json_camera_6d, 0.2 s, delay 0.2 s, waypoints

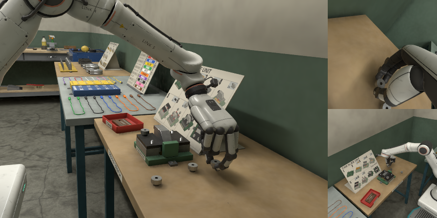R 150 150 813, -5 96 26, 60 24 -77, 19, tips 21 46 176, 34 85 178, 9 86 178, -14 58 83, -30 58 75. Base. Camera 389, 4 -96 -26
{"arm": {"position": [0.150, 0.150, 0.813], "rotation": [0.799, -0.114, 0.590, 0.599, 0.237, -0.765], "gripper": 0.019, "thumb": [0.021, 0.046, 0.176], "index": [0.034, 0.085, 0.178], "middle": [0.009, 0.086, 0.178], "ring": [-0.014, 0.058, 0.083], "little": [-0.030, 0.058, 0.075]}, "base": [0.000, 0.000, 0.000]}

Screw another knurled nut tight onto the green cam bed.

{"arm": {"position": [0.142, 0.140, 0.820], "rotation": [0.754, -0.129, 0.645, 0.655, 0.227, -0.721], "gripper": 0.004, "thumb": [0.023, 0.058, 0.173], "index": [0.033, 0.080, 0.177], "middle": [0.009, 0.081, 0.175], "ring": [-0.015, 0.061, 0.079], "little": [-0.031, 0.059, 0.072]}, "base": [0.000, 0.000, 0.000]}
